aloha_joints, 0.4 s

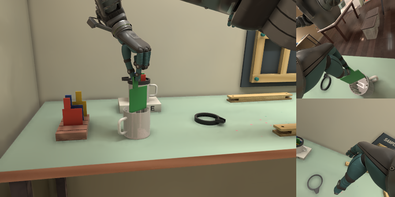R joints 113 11 -87 93 -105 91 -87, 517 83 355, 3 11 -99, 99 -17 2, 96, tips 15 -12 123, 21 106 124, 4 106 125, -13 107 122. L joints -50 121 33 80 144 -102 -132, 440 437 195, -5 -4 -100, 74 67 -6, 0, tips 15 -37 125, 16 -54 126, 6 -45 64, -11 -42 57. Torso joints 412. Base. Camera -277 531 338, 94 -17 -28, -18 -98 1
[-0.866, 2.109, 0.574, 1.394, 2.509, -1.772, -2.302, 0.00, 0.015, -0.037, 0.125, 0.016, -0.054, 0.126, 0.006, -0.045, 0.064, -0.011, -0.042, 0.057, 1.976, 0.188, -1.527, 1.617, -1.833, 1.591, -1.516, 1.00, 0.015, -0.012, 0.123, 0.021, 0.106, 0.124, 0.004, 0.106, 0.125, -0.013, 0.107, 0.122, 0.412, 0.000, 0.000, 0.000]

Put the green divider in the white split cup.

[-0.964, 2.114, 0.572, 1.387, 2.494, -1.687, -2.350, 0.00, 0.017, -0.046, 0.122, 0.018, -0.044, 0.123, 0.006, -0.045, 0.064, -0.011, -0.042, 0.057, 1.976, 0.188, -1.527, 1.617, -1.833, 1.591, -1.516, 1.00, 0.015, -0.012, 0.123, 0.021, 0.106, 0.124, 0.004, 0.106, 0.125, -0.013, 0.107, 0.122, 0.412, 0.000, 0.000, 0.000]
